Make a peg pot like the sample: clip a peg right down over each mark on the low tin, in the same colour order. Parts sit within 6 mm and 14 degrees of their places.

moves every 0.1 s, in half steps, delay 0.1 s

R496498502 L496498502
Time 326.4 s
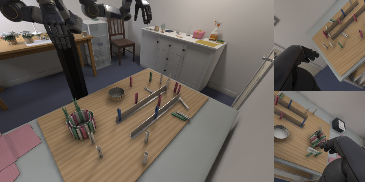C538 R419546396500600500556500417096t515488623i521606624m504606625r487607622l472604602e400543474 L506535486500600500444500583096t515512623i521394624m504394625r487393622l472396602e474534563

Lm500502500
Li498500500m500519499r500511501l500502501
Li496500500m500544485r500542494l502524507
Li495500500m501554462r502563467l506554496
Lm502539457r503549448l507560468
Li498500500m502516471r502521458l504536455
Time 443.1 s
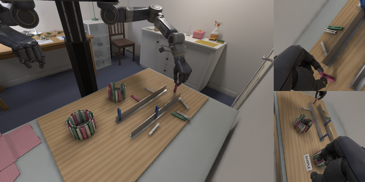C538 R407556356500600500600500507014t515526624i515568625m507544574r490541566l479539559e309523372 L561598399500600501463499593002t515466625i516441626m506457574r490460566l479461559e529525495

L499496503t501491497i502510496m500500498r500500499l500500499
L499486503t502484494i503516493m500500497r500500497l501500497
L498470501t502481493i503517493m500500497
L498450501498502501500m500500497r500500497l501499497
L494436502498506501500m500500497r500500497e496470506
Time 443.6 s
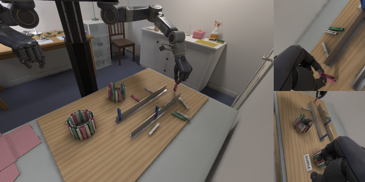C538 R407556356500600500600500507014t515526624i515568625m507544574r490541566l479539559e309523372 L561595399500600500463500593000t515463623i517445625m506456572r490460563l479461557e528524495

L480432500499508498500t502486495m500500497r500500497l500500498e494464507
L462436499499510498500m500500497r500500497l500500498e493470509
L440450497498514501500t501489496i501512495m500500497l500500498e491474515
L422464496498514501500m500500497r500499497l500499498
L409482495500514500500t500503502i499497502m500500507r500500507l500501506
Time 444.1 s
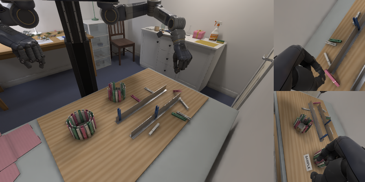C538 R407556356500600500600500507014t515526624i515568625m507544574r490541566l479539559e309523372 L551578398500600499472501596000t515459622i517449624m506456566r491460559l479460553e526514500

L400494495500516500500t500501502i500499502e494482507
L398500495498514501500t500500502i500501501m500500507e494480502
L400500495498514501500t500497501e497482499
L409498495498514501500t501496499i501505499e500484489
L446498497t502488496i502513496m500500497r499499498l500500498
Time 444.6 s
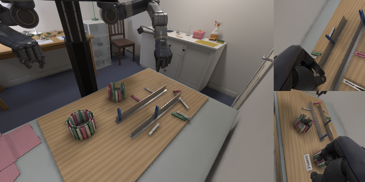C538 R407556356500600500600500507014t515526624i515568625m507544574r490541566l479539559e309523372 L527577397501600498484502599000t514460625i517447626m506457574r491460566l479461559e524510500

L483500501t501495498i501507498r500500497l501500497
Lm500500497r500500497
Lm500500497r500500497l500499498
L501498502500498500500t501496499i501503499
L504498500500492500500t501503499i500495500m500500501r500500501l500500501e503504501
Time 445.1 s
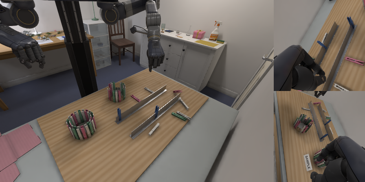C538 R407556356500600500600500507014t515526624i515568625m507544574r490541566l479539559e309523372 L520577396500600498487502599000t515460625i517449625m506457570r490460562l479460556e524508500

L511498500500484500500t500511500i498486501m500500504l500501503e504514500
L517498499499476498500t500513499i498482500m500500505r500500502l500501504e505510496
L523500499499470498500t500510500i499487499r500500502l500500502e503496488
L526500500500466500500i499493499r500500502
L528498499500462500500r500500502
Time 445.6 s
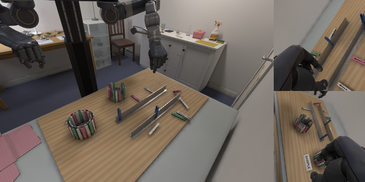C538 R407556356500600500600500507014t515526624i515568625m507544574r490541566l479539559e309523372 L524577396501600497470503595012t515472624i516434626m506457574r490460564l478461559e525509499

L528498499499462498500
L528498499499464498500
L528498499498464501500
L528500499498462501500
L527500497500462500500e515524474
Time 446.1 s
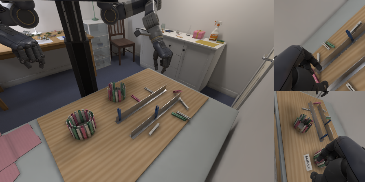C538 R407556356500600500600500507014t515526624i515568625m507544574r490541566l479539559e309523372 L532576395502600497439503579015t515474624i515432625m506457575r490460566l478461559e527508494

L527498497500464500500e514524472
L528498499499464498500
L528500499499464498500
L528500499500462500500
L525498498500462500500
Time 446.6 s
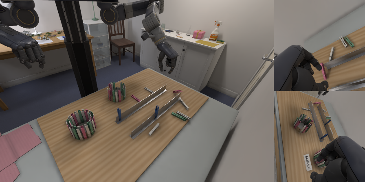C538 R407556356500600500600500507014t515526624i515568625m507544574r490541566l479539559e309523372 L541577394503600498414504550015t515474624i515432625m506457575r490460566l478461559e530512485

L525498498501464497500e507492460
L528500499501464497500
L528498499500464500500
L528498499500464500500
L528498499500464500500
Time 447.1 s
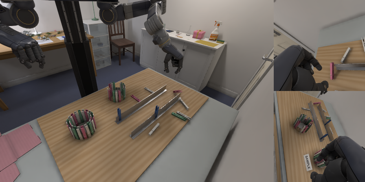C538 R407556356500600500600500507014t515526624i515568625m507544574r490541566l479539559e309523372 L548577394504600499402504520015t515474624i515432625m506457575r490460566l478461559e532512477

L527500497500464500500e502500458
L527498497499464498500
L528498499501462497500
L528500499502462499500
L525500498500466500500
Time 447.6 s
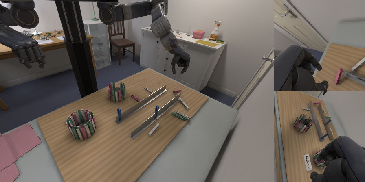C538 R407556356500600500600500507014t515526624i515568625m507544574r490541566l479539559e309523372 L557577393505600500401505485015t515474624i515432625m506457575r490460566l478461559e532513466

L523498499499468498500
L520498500499472498500
L515498500500480500500e496500471
L509514501500488500500
L503546501
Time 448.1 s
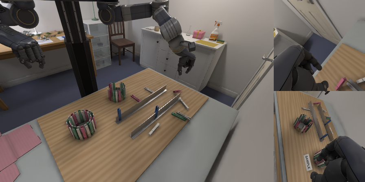C538 R407556356500600500600500507014t515526624i515568625m507544574r490541566l479539559e309523372 L563577392505600502410505457015t515474624i515432625m506457575r490460566l478461559e531516457

L501572502
L501580502500500500500e501542487
L499564503e499528487
L496530502e499518494
Le499504498
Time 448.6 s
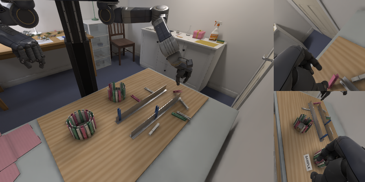C538 R407556356500600500600500507014t515526624i515568625m507544574r490541566l479539559e309523372 L564594392504600502410505456015t515474624i515432625m506457575r490460566l478461559e532524455

L499498503
hold
L499512503500498500500
L499538503500496500500
L499554503500496500500
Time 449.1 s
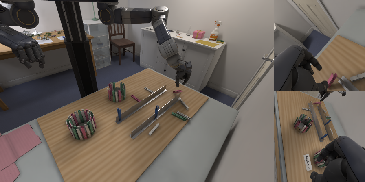C538 R407556356500600500600500507014t515526624i515568625m507544574r490541566l479539559e309523372 L564596392504600502411505455015t515474624i515432625m506457575r490460566l478461559e532525455

L499548503
L499532503
L499516503
L498506501
L498502501
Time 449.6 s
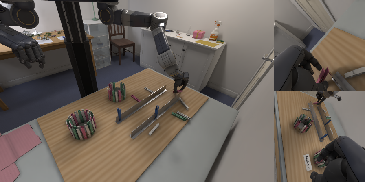C538 R407556356500600500600500507014t515526624i515568625m507544574r490541566l479539559e309523372 L564607392504600502411505454015t515474624i515432625m506457575r490460566l478461559e531532453

hold
hold
Lt500495500i500504500
hold
Lt500495500i500504500
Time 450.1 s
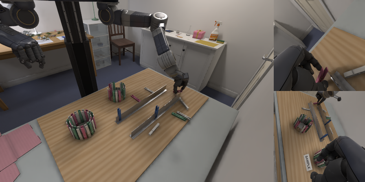C538 R407556356500600500600500507014t515526624i515568625m507544574r490541566l479539559e309523372 L564607392504600502411505454012t515472624i515434625m506457575r490460566l478461559e531532453

Lt500496500i500504500
Lt500497500i500504500
Lt500496500i501505500
Lt500496500i501505500
Lt500496500i501505500
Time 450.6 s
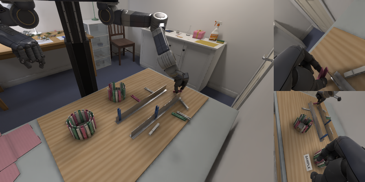C538 R407556356500600500600500507014t515526624i515568625m507544574r490541566l479539559e309523372 L564607392504600502411505454001t515465624i516441626m506457575r490460566l478461559e531532453

Lt500496500i500505500
Lt500498499i500503499
Lt501494498i501507497m500500498r500500499l501500499
Lt501490496i502510496m500500497r500500497l501500497
L499498503t501489496i502510496m500500497
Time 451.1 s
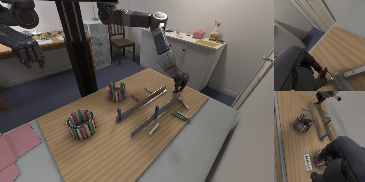C538 R407556356500600500600500507014t515526624i515568625m507544574r490541566l479539559e309523372 L564607392504600502411505454000t515464624i516444625m506456573r490460565l479461558e531532453

L499494503t501489496i502510496m500500497r500500497l501500497
L499488503m500500497r500500497
L498482501m500500497r500500497l500500498e500486500
L498478501m500500497r500500497l500500498e500486496
L498476501e500484500
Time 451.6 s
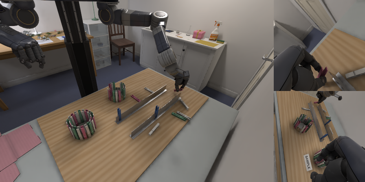C538 R407556356500600500600500507014t515526624i515568625m507544574r490541566l479539559e309523372 L564604392504600502411505454000t515463624i517444625m506456569r491460560l479461554e531531453

L499468503m500500497r500499497l500499498
L499458503
L498454501m500500497r499499498
L498450501
L493454503497500499500m500499498r499499499l500499499
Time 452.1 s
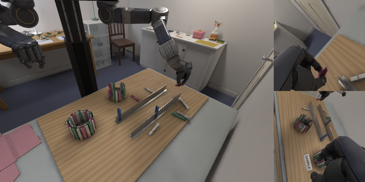C538 R407556356500600500600500507014t515526624i515568625m507544574r490541566l479539559e309523372 L564594392504600502411505454000t515463624i517444625m507456564r490459557l479460552e532525454

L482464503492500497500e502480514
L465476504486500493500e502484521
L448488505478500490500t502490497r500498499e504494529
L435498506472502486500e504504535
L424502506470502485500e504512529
